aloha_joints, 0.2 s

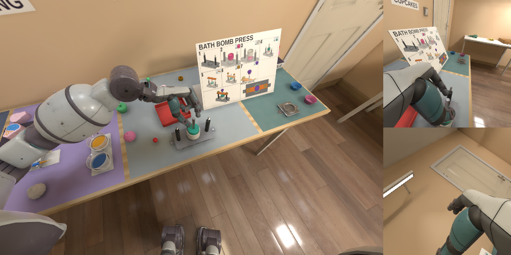R joints 40 51 45 133 73 -62 91, 528 -435 654, 63 78 5, 76 -62 20, 119, tips 21 -14 152, 30 130 154, 6 130 155. L joints 55 51 -41 130 76 -58 35, 505 27 145, -35 -51 -79, -82 58 -1, 18, tips 21 -31 153, 22 -86 155, 9 -53 87. Torso joints 467. Base. Head 4 59. Camera 191 5 591, 52 4 -85, 8 -100 0
[0.953, 0.885, -0.710, 2.266, 1.319, -1.017, 0.602, 0.15, 0.021, -0.031, 0.153, 0.022, -0.086, 0.155, 0.009, -0.053, 0.087, 0.691, 0.894, 0.779, 2.325, 1.269, -1.081, 1.593, 1.00, 0.021, -0.014, 0.152, 0.030, 0.130, 0.154, 0.006, 0.130, 0.155, 0.467, 0.000, 0.000, 0.000, 0.078, 1.024]

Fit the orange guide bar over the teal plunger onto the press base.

[0.996, 0.885, -0.691, 2.287, 1.347, -1.055, 0.642, 0.16, 0.021, -0.030, 0.153, 0.022, -0.086, 0.155, 0.009, -0.052, 0.091, 0.691, 0.894, 0.779, 2.325, 1.270, -1.081, 1.593, 1.00, 0.021, -0.014, 0.152, 0.030, 0.130, 0.154, 0.006, 0.130, 0.155, 0.467, 0.000, 0.000, 0.000, 0.078, 1.023]
